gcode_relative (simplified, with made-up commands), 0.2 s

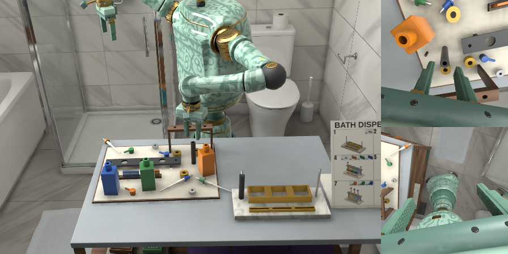R 443 -118 419, -1 0 -100, 0 -100 0, 110. L 319 390 142, -1 0 -100, 61 -79 0, 35. Base. Camera 945 1614 1032, -38 -76 -53, -88 47 -3

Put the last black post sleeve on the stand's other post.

T2 G91 G1 X0.3 Y-0.1 Z-16.5
